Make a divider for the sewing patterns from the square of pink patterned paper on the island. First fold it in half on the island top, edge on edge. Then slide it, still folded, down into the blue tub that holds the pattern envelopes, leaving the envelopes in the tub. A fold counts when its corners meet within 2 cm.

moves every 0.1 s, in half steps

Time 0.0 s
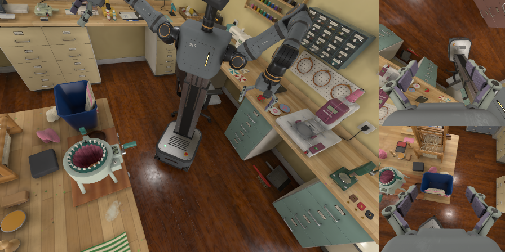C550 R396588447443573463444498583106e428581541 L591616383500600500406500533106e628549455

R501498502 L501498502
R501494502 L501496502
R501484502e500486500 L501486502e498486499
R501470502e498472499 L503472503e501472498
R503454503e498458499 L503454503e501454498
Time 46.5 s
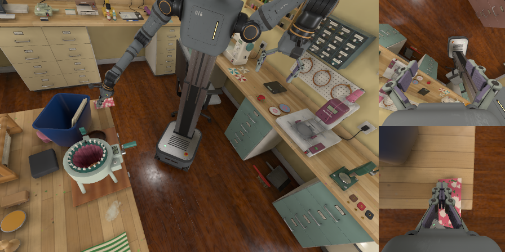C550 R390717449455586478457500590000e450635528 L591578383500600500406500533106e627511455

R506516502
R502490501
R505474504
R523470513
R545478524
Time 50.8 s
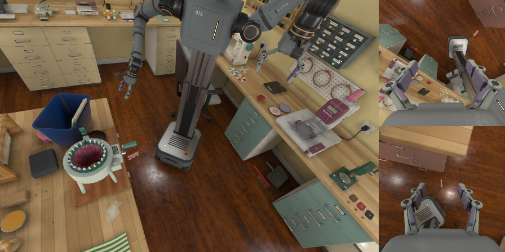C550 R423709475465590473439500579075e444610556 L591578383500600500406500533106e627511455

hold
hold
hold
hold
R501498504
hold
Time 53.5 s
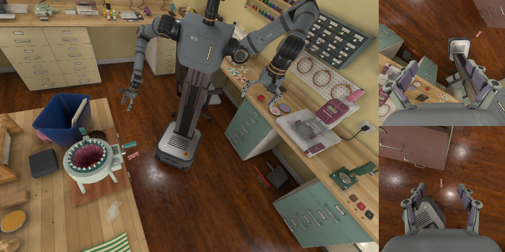C550 R423741475466590473439500579075e447641557 L591610383500600500406500533106e628541454

R499556502e498556499 L501554502e500558500
R501554502e498556499 L501554502e500558500
R501556502e502558501 L501556502e500558500
R502556501e502558501 L501556502e501558498
R500556500e502558501 L501556502e500558500
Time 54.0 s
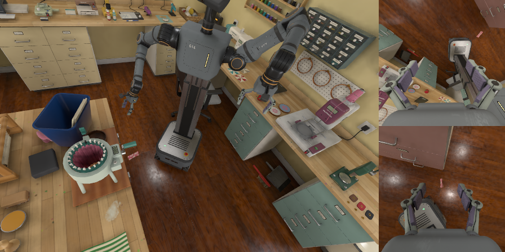C550 R423752475465590473439500579075e447653557 L591621383500600500406500533106e628552454

R500556500e500556500 L501556502e500558500
R499554502e498554499 L501554502e498556499
R501554502e498554499 L501554502e500556500
R501554502e498554501 L501554502e500556500
R501556502e502558501 L501558502e501558498
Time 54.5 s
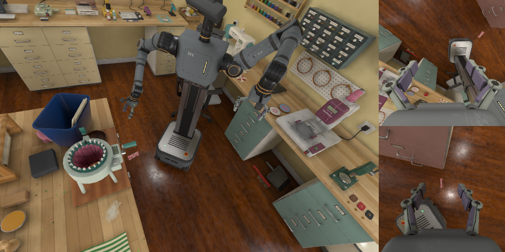C550 R423763475465590473439500579075e447663556 L591632383500600500406500533106e628563454

R502556501e502558501 L501556502e501558498
R502556501e500556500 L502556501e500556500
R500556500e500558500 L502556501e500558500
R499554502e498556499 L501554502e500558500
R499552502e496554499 L501552502e499556502
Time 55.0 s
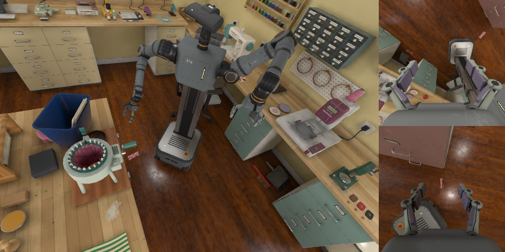C550 R423774475465590473439500579075e447675556 L591644383500600500406500533106e628574454

R501554502e498554499 L501554502e500556500
R502556501e500556500 L501554502e498556499
R502556501e500558500 L501556502e498558499
R500558500e502560501 L501558502e500558500
R500556500e498556499 L501556502e500558500
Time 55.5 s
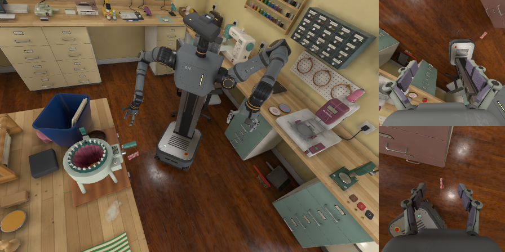C550 R423785475465590473439500579075e447686556 L591655383500600500406500533106e628585454

R499556502e498556499 L501556502e500558500
R501556502e500556500 L501556502e500558500
R501556502e500558500 L501556502e500558500
R502556501e502558501 L501558502e500558500
R500554500e498556499 L501556502e498558499
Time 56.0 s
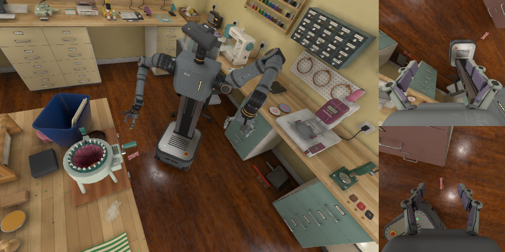C550 R423797475465590473439500579075e447697557 L591666383500600500406500533106e628597454

R500552500e494552500 L502552501e498556501
R500546500e486544498 L502546501e495554503
R501540502e482536499 L501538502e494550505
R502532501e486528498 L501530502e495538503
R501522502e494522500 L501522502e498526501
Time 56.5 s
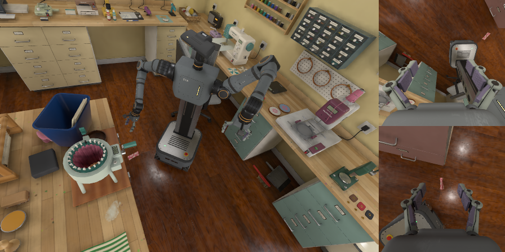C550 R423805475465590473439500579075e444705556 L591674383500600500406500533106e627607455

Re500514500
hold
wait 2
R500500500
hold
hold
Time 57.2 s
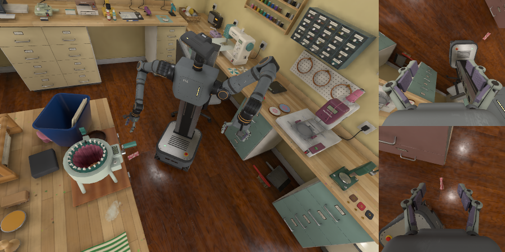C550 R423806475465590473439500579075e444707556 L591675383500600500406500533106e627608455

hold
R501502502 L501502502
R501508502e500508500 L501508502e498510499
R500516500e498518499 L501516502e498518499
R500526500e496526499 L501526502e498528499
R500534500e498536499 L499534502e498536499
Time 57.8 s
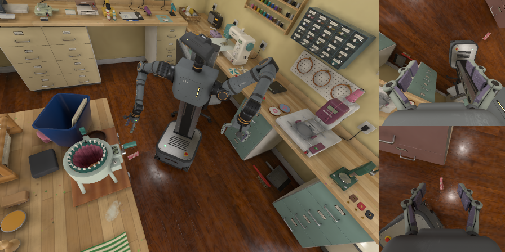C550 R423808475465590473439500579075e444709556 L591678383500600500406500533106e627610455

R500544500e500544500 L501544502e500546500
R501552502e504554501 L501552502e500552500
R501562502e510566503 L501562502e503558497
R502566501e516572503 L502566501e503560497
R500566500e512570502 L502566501e503562497
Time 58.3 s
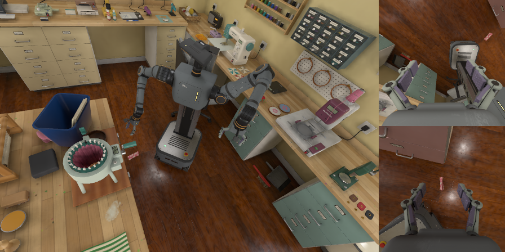C550 R423819475465590473439500579075e446720556 L591688383500600500406500533106e628620455

R500562500e508566500 L502564501e502562499
R500558500e502560501 L501560502e502560501
R500556500e500558500 L501558502e500558500
R500556500e502558501 L501556502e500558500
R500554500e500556500 L499554502e498556499
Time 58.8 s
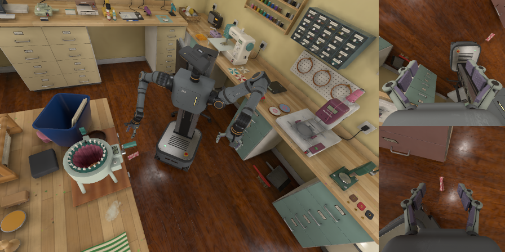C550 R423831475465590473439500579075e447732556 L591700383500600500406500533106e628632454

R501554502e498554499 L500552500e498554499
R501556502e500556500 L502554501e498556499
R501556502e498556501 L501554502e500558500
R500558500e500560500 L501558502e500560500
R500556500e498558499 L501556502e500558500
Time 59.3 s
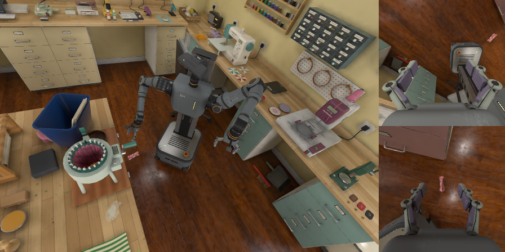C550 R423842475465590473439500579075e447743557 L591711383500600500406500533106e628643454

R500554500e498556499 L501556502e498558499
R500558500e502560501 L502558501e501558498
R502556501e502558501 L501558502e500558500
R502556501e502558501 L501556502e500558500
R500554500e498556499 L499554502e498556499
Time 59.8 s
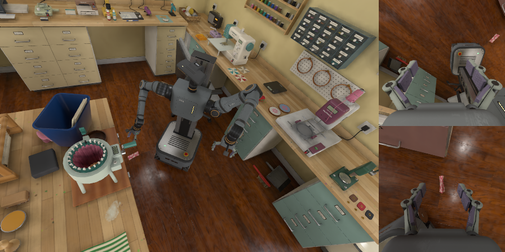C550 R423853475465590473439500579075e447755557 L591723383500600500406500533106e628654454

R499554502e498554499 L500554500e498556499
R500554500e498554499 L500554500e498556499
R500556500e500558500 L502556501e500558500
R500556500e498556499 L501556502e500558500
R500558500e500558500 L501556502e500558500
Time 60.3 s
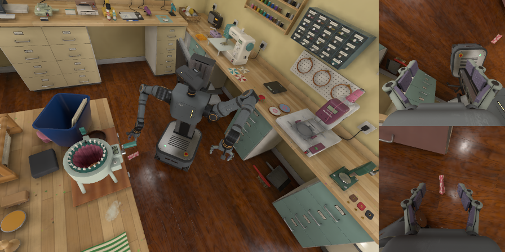C550 R423864475465590473439500579075e447766556 L591734383500600500406500533106e628665454

R500558500e502560501 L501558502e500558500
R502556501e500556500 L501556502e500558500
R502558501e502560501 L502558501e500558500
R501556502e500558500 L502558501e500558500
R499556502e500556500 L500556500e500558500
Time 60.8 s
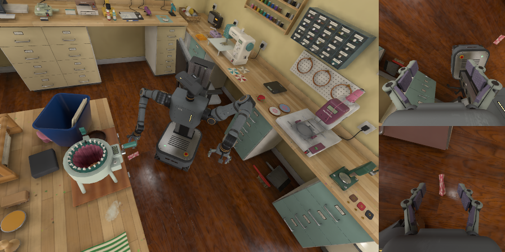C550 R423876475465590473439500579075e447777557 L591745383500600500406500533106e628677454

R500556500e500556500 L499556502e500556500
R500556500e500556500 L499556502e500556500
R500554500e498556499 L501554502e500556500
R500554500e498556499 L502554501e500556500
R500554500e498556499 L502554501e500556500
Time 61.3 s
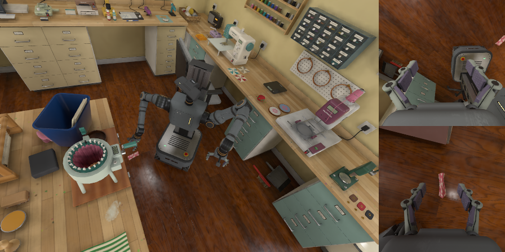C550 R423887475465590473439500579075e447788556 L591756383500600500406500533106e628688454

R500554500e498556499 L501554502e500556500
R500552500e494552500 L501552502e498556501
R500544500e484542499 L501544502e494554505
R500536500e482534499 L500536500e493546504
R500526500e486524498 L500526500e495534503
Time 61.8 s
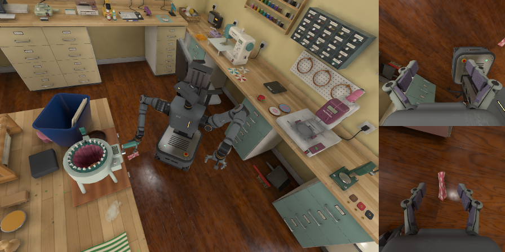C550 R423896475465590473439500579075e445798556 L591766383500600500406500533106e628698455

R499518502e494516500 L499518502e498520501
hold
L501504502
R502500501
hold
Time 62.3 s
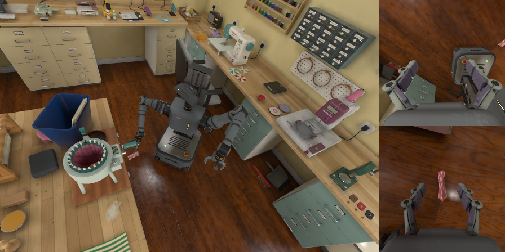C550 R423899475465590473439500579075e444799556 L591768383500600500406500533106e627701455

hold
hold
R487530496490500512488
R478560491480502523476
R471586491475502532500
R476592489475502534470
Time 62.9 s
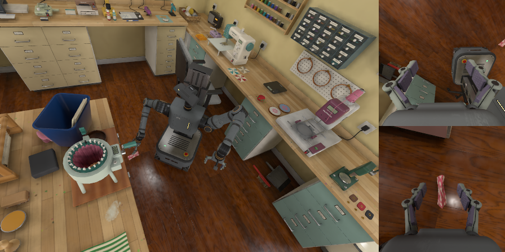C550 R420905474457584467440500580069e456809557 L591768383500600500406500533106e627701455

R484588491479500529500
R494580494485500521483
R499572498
R502562499
R502544499498500501500
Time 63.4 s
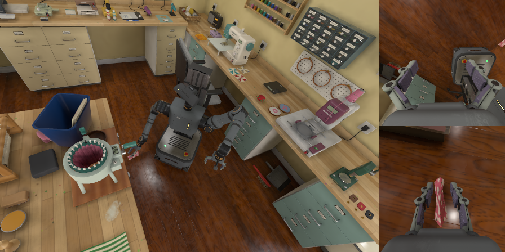C550 R418921473446574460440499580040e472823550 L591768383500600500406500533106e627701455

hold
hold
R502500501500500500460
hold
hold
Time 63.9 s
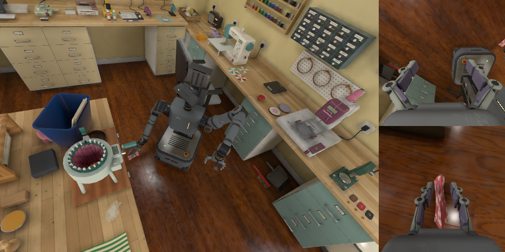C550 R418924473446574460440500580039e473824548 L591768383500600500406500533106e627701455

hold
hold
hold
hold
hold
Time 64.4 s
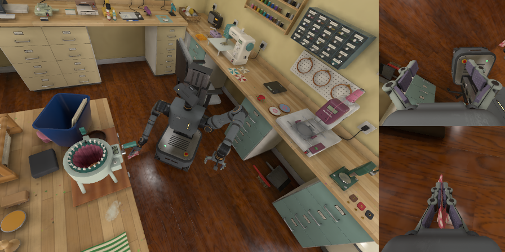C550 R418924473446574460440500580001e473824548 L591768383500600500406500533106e627701455

hold
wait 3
R499500498
hold
hold
hold
